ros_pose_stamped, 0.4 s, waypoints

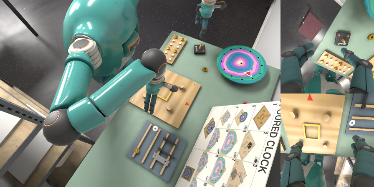R 381 -237 971, 1 1 -100, 0 -100 -1, 126, tips 0 -75 146, 12 74 147, -12 74 147. L 444 201 950, 0 0 -100, 38 -92 0, 72, tips 0 45 145, 12 -44 146, -12 -44 146. Base. Camera 493 -495 1594, -25 35 -90, 91 41 -10
right_pose: {position: {x: 0.3808, y: -0.2366, z: 0.9714}, orientation: {x: -1.000, y: 0.001, z: -0.006, w: 0.006}}
right_gripper: {position: 0.1261}
right_thumb: {thumb_x: 0.0000, thumb_y: -0.0749, thumb_z: 0.1456}
right_index: {index_x: 0.0115, index_y: 0.0736, index_z: 0.1467}
right_middle: {middle_x: -0.0115, middle_y: 0.0736, middle_z: 0.1467}
left_pose: {position: {x: 0.4437, y: 0.2010, z: 0.9504}, orientation: {x: -0.981, y: -0.194, z: 0.001, w: 0.001}}
left_gripper: {position: 0.0717}
left_thumb: {thumb_x: 0.0000, thumb_y: 0.0453, thumb_z: 0.1453}
left_index: {index_x: 0.0115, index_y: -0.0435, index_z: 0.1465}
left_middle: {middle_x: -0.0115, middle_y: -0.0435, middle_z: 0.1465}
base: {forward: 0.0000, left: 0.0000, turn_left: 0.000}

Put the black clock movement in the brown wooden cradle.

right_pose: {position: {x: 0.3809, y: -0.2368, z: 0.9714}, orientation: {x: -1.000, y: 0.001, z: -0.006, w: 0.006}}
left_pose: {position: {x: 0.4437, y: 0.2010, z: 0.9504}, orientation: {x: -0.981, y: -0.194, z: 0.002, w: 0.002}}
left_thumb: {thumb_x: 0.0000, thumb_y: 0.0455, thumb_z: 0.1450}
left_index: {index_x: 0.0115, index_y: -0.0428, index_z: 0.1467}
left_middle: {middle_x: -0.0115, middle_y: -0.0428, middle_z: 0.1467}
base: {forward: 0.0258, left: -0.0364, turn_left: -0.049}
